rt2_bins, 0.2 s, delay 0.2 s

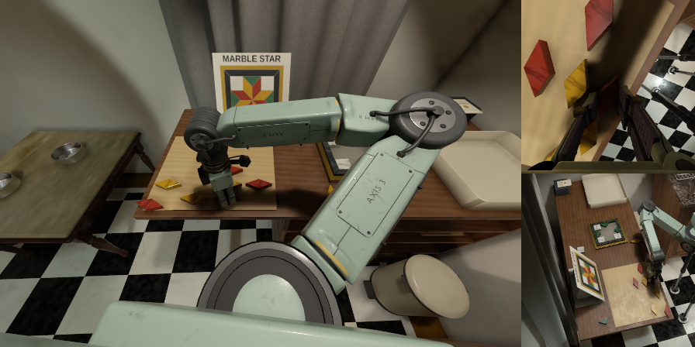R 495 141 841, 0 0 -100, -88 -48 0, 34. Base. Camera 231 7 1303, 61 6 -79, 10 -100 0

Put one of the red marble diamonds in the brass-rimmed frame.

0 128 128 137 128 128 128 254 128 128 128
